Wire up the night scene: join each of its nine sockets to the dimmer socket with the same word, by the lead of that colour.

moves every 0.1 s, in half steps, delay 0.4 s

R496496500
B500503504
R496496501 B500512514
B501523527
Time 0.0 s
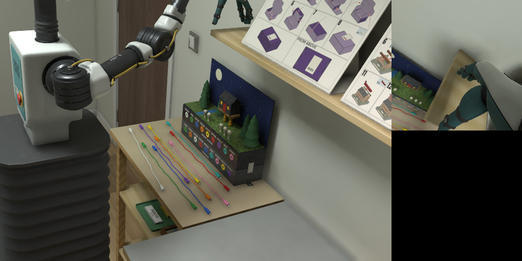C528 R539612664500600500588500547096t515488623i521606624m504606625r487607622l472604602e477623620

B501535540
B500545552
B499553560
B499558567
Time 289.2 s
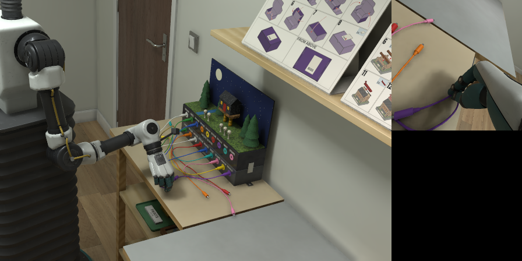C528 R494760621512599506546500411000t513545624i524548625m507552626r490542556l478542551e407718601

hold
hold
R501498504
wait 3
R501498497
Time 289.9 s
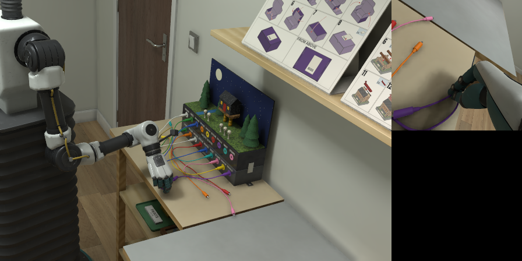C528 R494761621512599506546500411000t513545624i524548625m507552626r490543556l478542551e406718601

R503498492
R508498486
R511498483
R511500483
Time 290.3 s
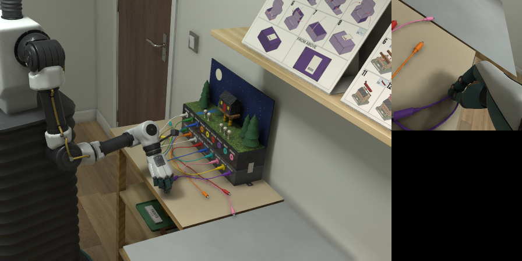C528 R494761622512599506546500411000t513545624i524548625m508552626r490543556l478542551e407718601

R507500484
R505498490
R504498494t504520491
R501498497t504512494i498496498m498494495r500499502l500499501
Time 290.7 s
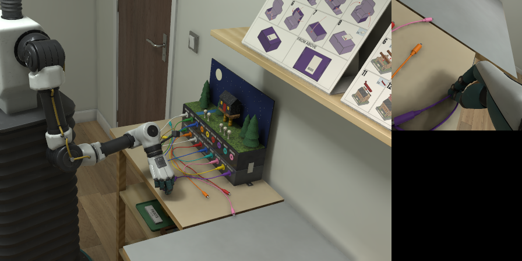C528 R496761619512599506546500411000t513545624i524548625m508552626r490543556l478542551e408718599

Rt503496499i500508500m499504498r500499504l501499503
Rt502486501i501515501m499511500r500497507l501498507
Rt503482502i501518501m500511500r500498507l500499504
Rt503482502i500515500r500499505
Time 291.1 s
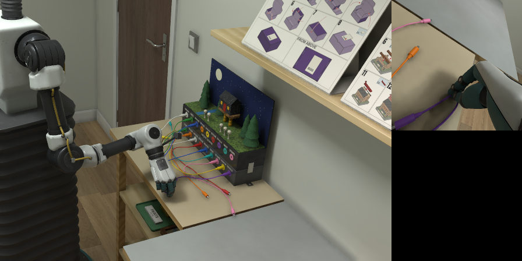C528 R497762617512599506546500411000t513545624i524548625m508552626r490543556l478542551e409717596

Rt501494500i500505500l500500502
Ri500500501r500500502
R499494503t499502500
R500476504i500498500
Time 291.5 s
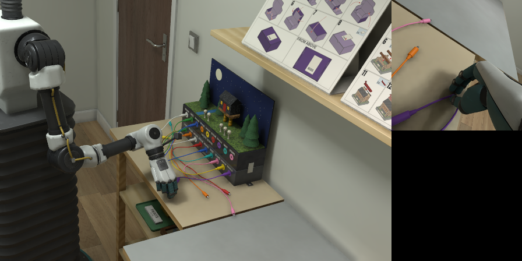C528 R497762616512599506546500411011t515535624i524560625m507562625r490540563l479540557e409717596

R501454508501496497500l500499501
R502442516508478493500
R503442525512456487500
R504452528517442483500m500499500l501500500
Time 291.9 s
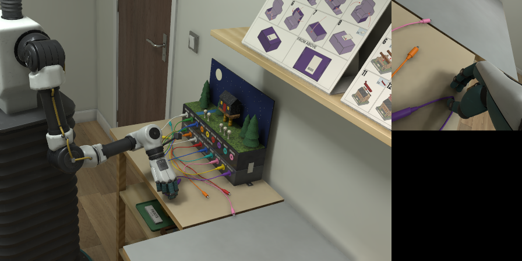C528 R497762616512599506546500411021t515529624i524565626m507565625r490540566l478540558e409717596

R505462530517440483500
R505472530516446485500
R504476528515456488500
R505482524512468491500
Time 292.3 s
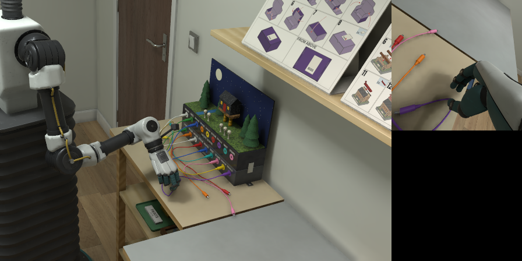C528 R498752619515598512558502418020t515530624i524564625m507565625r490540566l478539559e408716591

R503486518506478493500
R502490510503488497500
R500494504
hold
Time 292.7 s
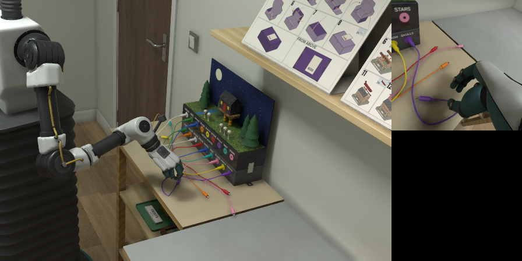C528 R499746625517594528583501445019t515529624i524564625m507564625r490540566l479539559e406712577

hold
Rt500499500i500503500
Rt500490502i499513503m499492494
Rt500476502i497527502m498482477
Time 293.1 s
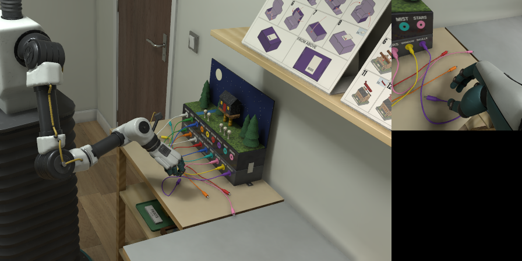C528 R500744627517593533589500454019t515529624i524564625m507564625r490540566l479539559e407709572

Rt500465499i495533498m499481461
Rt501469497i493527496m499490461
Rm501498475
Rt500492498i496506498m501501489
Rm501500496
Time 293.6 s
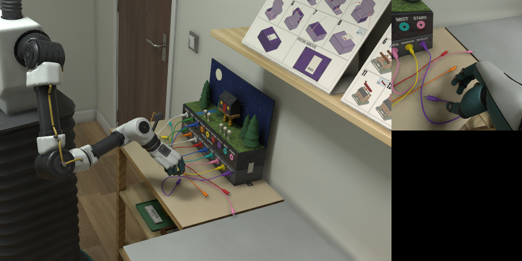C528 R500744627517593533589500454032t515519626i523579628m506553616r490540566l479539559e407709572

hold
hold
hold
hold
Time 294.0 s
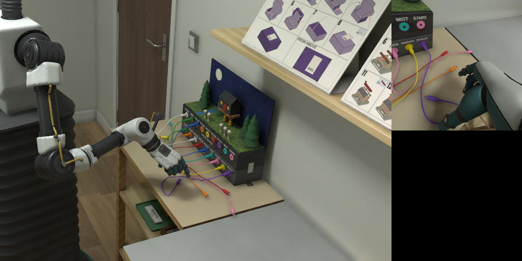C528 R500744627517593533589500454071t515489623i516605624m506544576r490540566l479539559e407709572

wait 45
R501490502t500505501i500490502
R501482502t500512501i500482498
R501468504t500514501i500484496
R500458504t500512498i500487487
R503452507502496499500t500510492i501488485
R504456511502494499500t501512483i502489489
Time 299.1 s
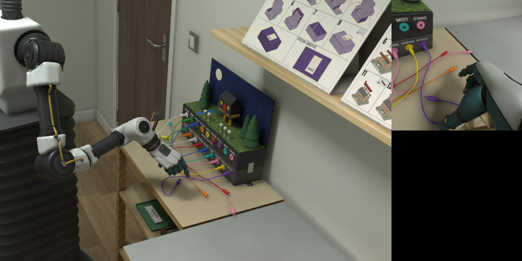C528 R500744627517593533589501454065t515491624i515599625m506543574r490540566l479539559e407709572

R509468518502494499500t501510485i502490495
R514484525502494499500t501511490
R512508525504494499500t500511497i500495500
R507528523504492499500t501511499i500495500
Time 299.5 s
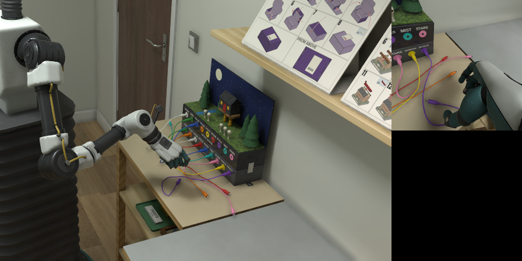C528 R500736628517592534589500455037t515508619i516578610m506543574r490540566l479539559e410707570

R502540516502492499500t500502500i500499500
R499542513503492497500t500500499i501496499m500500498r500500498l500500499
R498542511503492497500t500501500i500498500m500501500r500501500l500500501
R497542510504494499500m500500501l500500501
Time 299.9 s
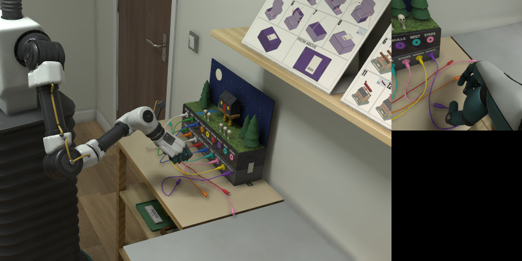C528 R503735632516592536591501459018t517523607i517569608m506543574r490540566l479539559e413707572

R497542508502494499500t500501500i500499500m500500501r500500501
R497542508502494499500t501505498i501494498m500500498r500500498l500500498
R497544508502494499500t500502499i500498499m500500499r500500499l500500499
R497542508502494499500t501506498i501495498m500500498r500500498l500500498
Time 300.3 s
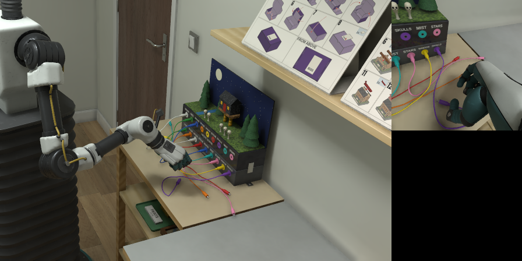C528 R503743635515591539593500464014t517526606i517566607m506544573r490540566l479539559e409710575

R498536505t500499501i499503501m500500502r500500501l500500501
R498528505
R497520503
R497512503
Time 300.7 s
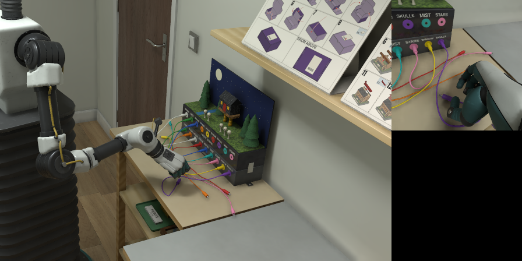C528 R502753636513590541595501468009t517529605i518563606m506544573r490540565l479539559e406712578

R499506503
hold
hold
hold
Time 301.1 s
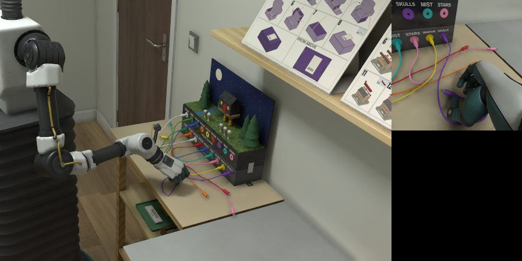C528 R502758636513590541595500469011t517529606i518565607m506544574r490540566l478539559e404713580

R507508508
R516520513
R518530512
R513532510
R505528507
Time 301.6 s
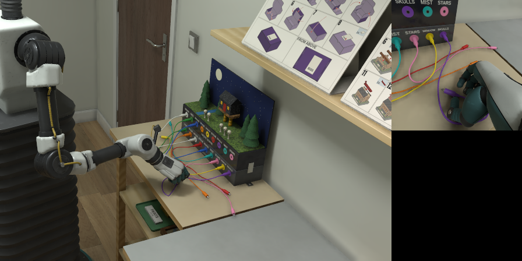C528 R502759637513590541595500469011t517528606i517565607m506544574r490540566l478539559e404714581

R501520502
hold
R498502501
hold
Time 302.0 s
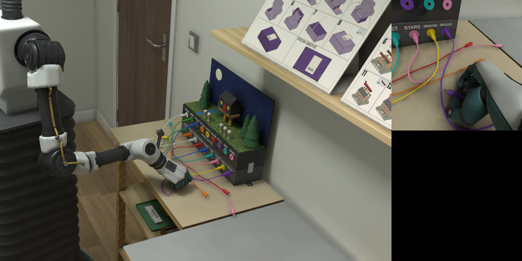C528 R505765639513590541595500469011t517528606i517565607m506544574r490540566l478539559e405715585

Rt500505500i501496500
hold
Ri501496500
Ri500496500
Ri500496500
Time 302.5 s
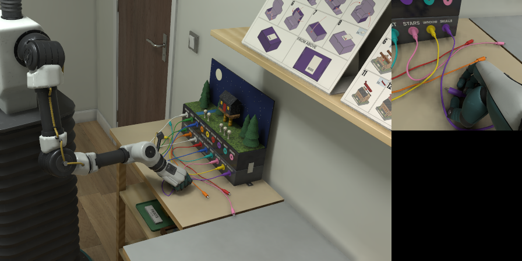C528 R505767639513590541595500469011t518529606i517565607m506544574r490540566l478539559e405715587

Rt499498501i500496501
Rt499497500i500496500
Rt500501500i500499500
Rt501506498i501496497m500500498r500500498l501500498
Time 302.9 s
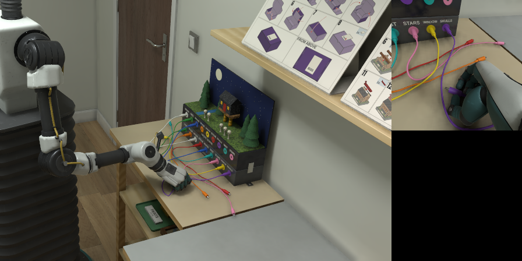C528 R505767639513590541595500469004t518533606i518561607m506544574r490540566l478539559e405715587

Rt501511496i502492495m500500497r500500497
Rt501511495i502491495m500500497l501500497
R501498502t500507497i501493497m500500497r500500497
Rt500504499i500496499m500500497r500500497l501500498
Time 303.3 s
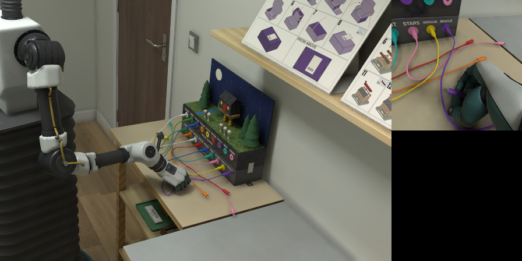C528 R505767639513590541595500469003t518532606i518557608m506544574r490540566l478539559e405715587

Rt500504498i500495498m500500497r500500497l500500498
Rt500506497i501494497m500500497r500500497l500500498
R501496502t500508496i501493496m500500497l500500498
R502478506t500506497i501494497m500500497r500501497l500501498
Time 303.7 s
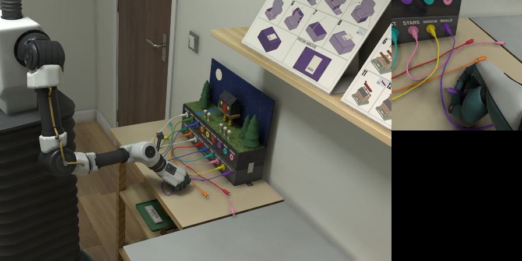C528 R505767639513590541595500469000t518535606i519556607m506544571r490540563l479539556e405715587

R508454510500502500500i501495498m500500497l500501498
R513418516500516500500t501504498i501496498m500500497
R518392523498534501500m500501498r499501499l500501499
R522380530496550501500
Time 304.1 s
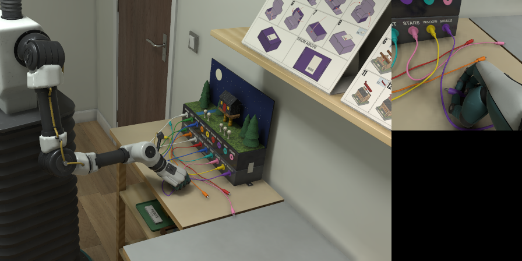C528 R505767639513590541595500469000t518535606i519556607m506544567r491540559l479539554e405715587

R529382536497558503500t500506498i501494497r499501499l500501499
R545400549497562503500t500507497i501493496r500501499
R559426565497560503500t500508496i501492495
R569460574497554503500t501509495i501491495
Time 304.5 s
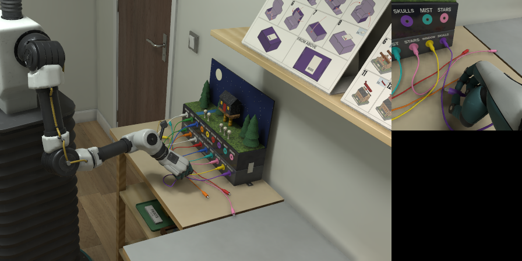C528 R508754641517590540591500459000t518535606i519556608m506544563r490541557l479541552e408716589

R572490575496548501500t501508496i501492496r500501500
R566514565496536501500t501507497i501493497
R554528552498520501500t501506497i501494497
R541534534500510500500t501507497i501493496
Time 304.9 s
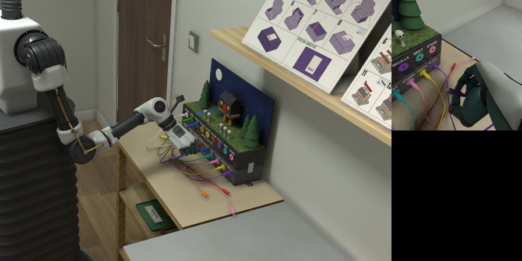C528 R517735649529591529568501427001t517535606i519556607m506545563r490542556l478542551e419716616

R525530520t501508496i502492495
R513518510t501509495
Rt501508496
Rt500505498i500496498r500500499
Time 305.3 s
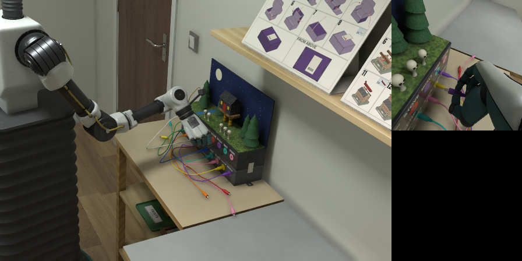C528 R531736661534592519547500412001t518535606i519556608m506545563r490543556l478542551e432706637

Rt500506498i500495498
hold
hold
hold
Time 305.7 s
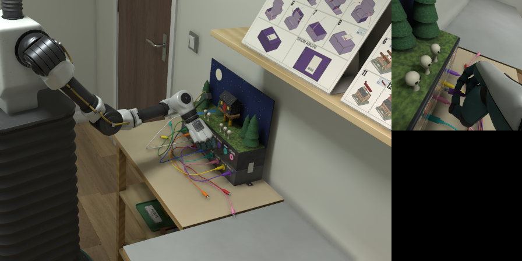C528 R535741664534592518546501411001t518535606i520556608m506545563r490543556l478542551e435703640

R497496499
R497496497
hold
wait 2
R496496501501504497500
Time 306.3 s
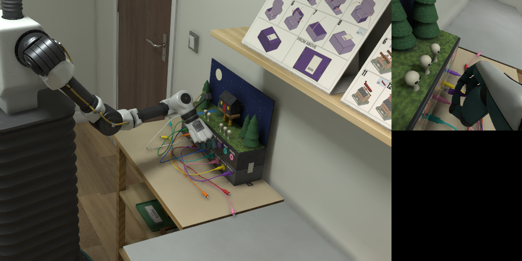C528 R535741664534592518546501411000t517535606i519556608m506545563r490543555l478542551e435703639

R499494503502510495500
R502494506502512493500
R505494507502510493500
R507498506
R508496505
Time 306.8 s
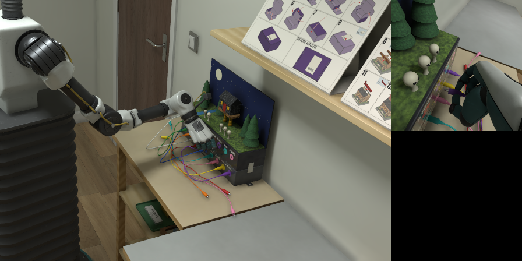C528 R534741664535592518545501411000t517535606i519556608m506545563r490543555l478542551e435703639

R511496506500502500500
R511494506
hold
hold
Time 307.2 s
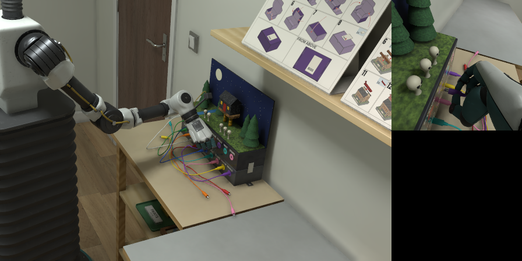C528 R536741665540590517539500408000t517535606i519556608m506545563r490543555l478542551e436701641

R501496502t502507497i501493496
Rt502508496i501492496
Rt502509495i502491495
R501496502502500499500t503517491i503485490m500500501r500500501l500500501
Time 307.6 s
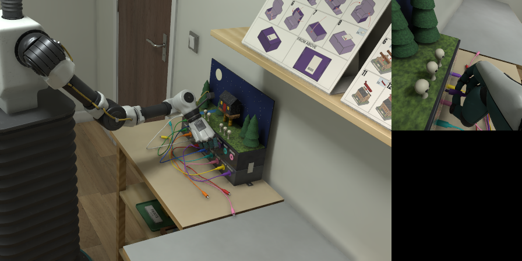C528 R538741665540590516538500408000t516535606i519556608m506545563r490543555l478542551e438699643

R503496503501504497500t505525483i506477482
R507496506t506529478i506473477
R510496509
R513494510t506529478m500500499
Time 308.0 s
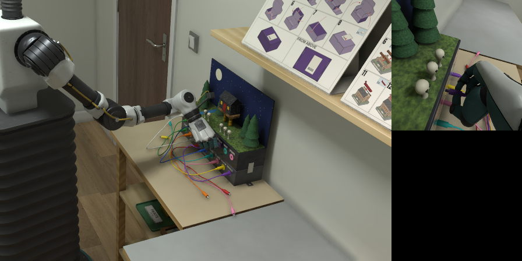C528 R538741666540590516538500408000t516535606i519556608m506545563r490543555l478542551e438699643

R515494511l501500499
R514494509i507472476r500500499
R514494509
R514494509
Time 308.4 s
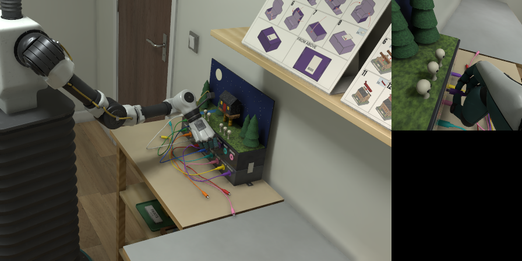C528 R538741666541590516537500407000t516536606i518557608m506545564r490543557l478542551e439698644

hold
hold
hold
hold
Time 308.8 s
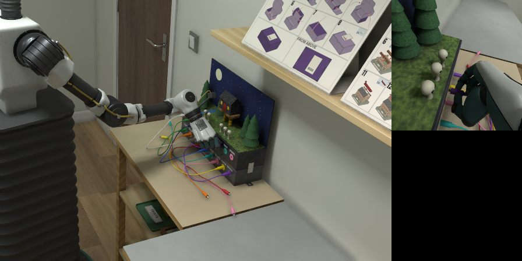C528 R539741667541590516536500407000t514537605i518557608m506545563r490543556l479542551e440697645

hold
R505492509502504499500
R503492507500508500500
R505492509500508500500
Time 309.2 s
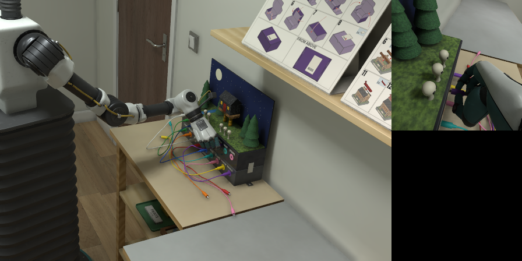C528 R540741667541590516536500407000t513538605i518557608m506545563r490543556l479542551e441696645

R511494511
R513494512
hold
R510492509
R509492507
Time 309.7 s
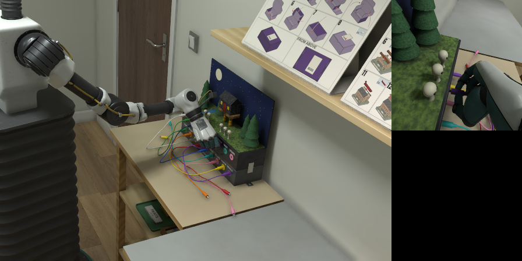C528 R540741667541590514532500405000t513538605i518557608m506545563r490543556l479542551e441695646

hold
hold
R501494504
R496496500500500500500
R495496498t508521486i505478484m500500502r500499502l500499501
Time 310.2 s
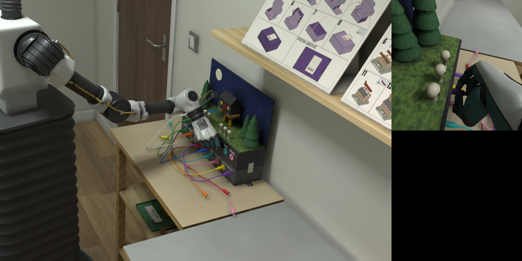C528 R540741667541590514532500405000t513538605i518557608m506545563r490543556l479542551e442694647

Rt505506496i501493495m500499507r500498507l500499503
Rt504494501i499505499m500498508r500498506l501497506
Rt504492502i499507500m500500505l501498507
Rt503492502i499507500m500500502r500500502
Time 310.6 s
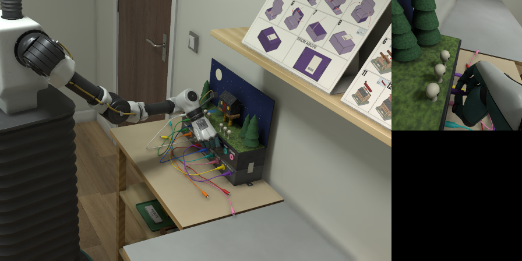C528 R540741667541590514532500405000t513538606i519557608m506545563r490543556l479541551e442694646

Rt501497500m500500502r500500502
Ri500501500m500500502r500500502
R496494500t500501499i500499500m500500503r500500502l500501501
R490480495r500500502
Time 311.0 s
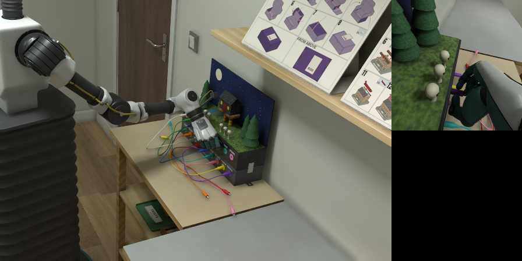C528 R540741667541590514532500405006t517531607i518562608m506543571r490540562l479538557e442695646

R479460491t500498500i500501500
R462440478500504500500
R444432466500506500500
R437444460500508500500
R440462461500506500500
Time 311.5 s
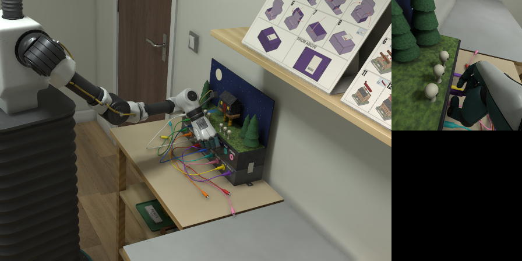C528 R540740667541590514532500405008t518530606i518564608m507543574r490540565l479539559e441695646

R454478470500506500500
R471486481
R484490491
R492496497
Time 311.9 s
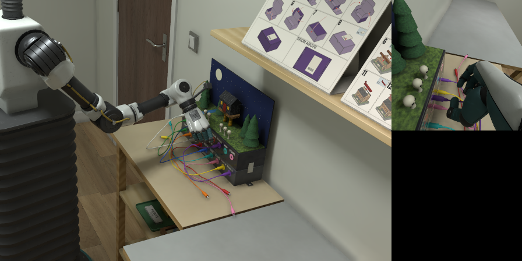C528 R531729661542590513529500404011t518528606i518565608m507543574r490540566l479539560e434702641

hold
hold
hold
B500500504
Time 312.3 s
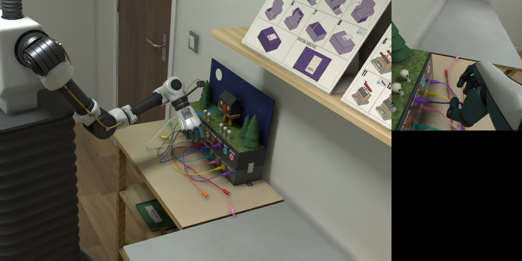C528 R524726657542590512526501404011t518528606i518565608m507543574r490540566l479539560e430706638

B500500517
B499501534
B499501550
B499502561
B499502566
